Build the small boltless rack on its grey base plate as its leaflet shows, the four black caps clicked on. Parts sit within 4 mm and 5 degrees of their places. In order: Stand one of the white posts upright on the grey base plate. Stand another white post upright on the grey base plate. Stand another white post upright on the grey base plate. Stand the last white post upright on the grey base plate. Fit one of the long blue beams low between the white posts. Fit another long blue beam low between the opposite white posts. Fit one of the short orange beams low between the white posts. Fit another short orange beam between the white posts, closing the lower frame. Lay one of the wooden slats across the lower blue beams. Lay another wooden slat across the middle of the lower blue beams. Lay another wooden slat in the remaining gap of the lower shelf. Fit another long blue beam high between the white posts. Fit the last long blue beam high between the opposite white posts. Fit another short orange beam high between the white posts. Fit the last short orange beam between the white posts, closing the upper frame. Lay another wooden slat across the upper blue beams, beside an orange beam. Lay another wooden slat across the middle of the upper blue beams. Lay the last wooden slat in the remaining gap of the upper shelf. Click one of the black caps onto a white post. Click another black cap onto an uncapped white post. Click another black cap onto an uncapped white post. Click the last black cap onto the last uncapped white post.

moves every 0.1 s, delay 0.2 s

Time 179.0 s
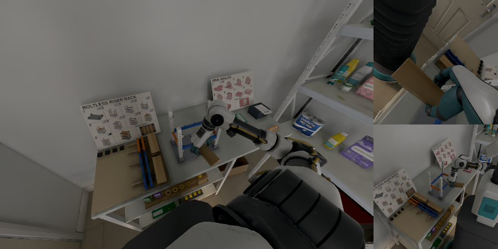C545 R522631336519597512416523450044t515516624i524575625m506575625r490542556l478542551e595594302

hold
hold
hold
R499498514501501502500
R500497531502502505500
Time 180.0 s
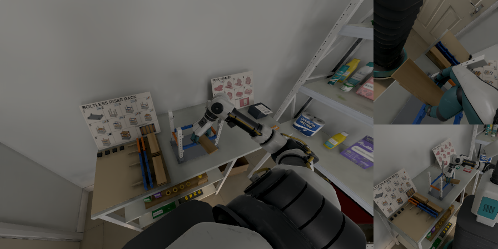C545 R523630359506598517412513455044t515516624i524575625m506575625r490542556l478542551e590596305

R509500557506504512500
R511509550506503510500
R510518539505503508500
R507525523503502505500
R504526510
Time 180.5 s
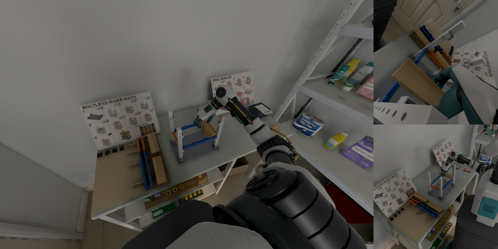C545 R527634383491597524408501461044t515516624i524575625m506575625r490542556l478542551e581599311

R501517502
R500507499501500500500
hold
hold
hold
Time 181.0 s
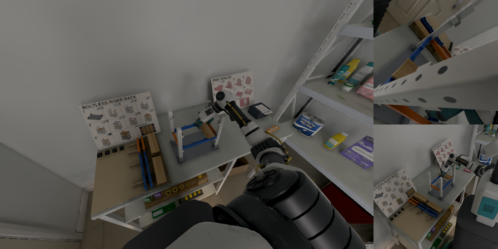C545 R528641385489596525408500461044t515516624i524575625m506575625r490542556l478542551e579602311

hold
hold
R500497498
hold
R500497498
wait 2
R499498498
R498499497499500500500
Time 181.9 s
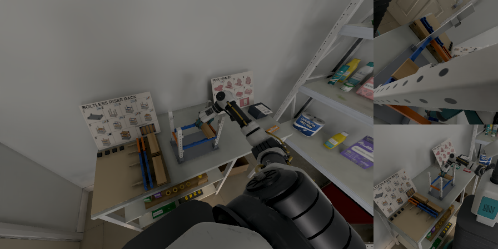C545 R528640385489596525408500461044t515516624i524575625m506575625r490542556l478542551e579601310

R498500497
R498502498499499500500
R499503499
R499504499
R500504499
R500505499
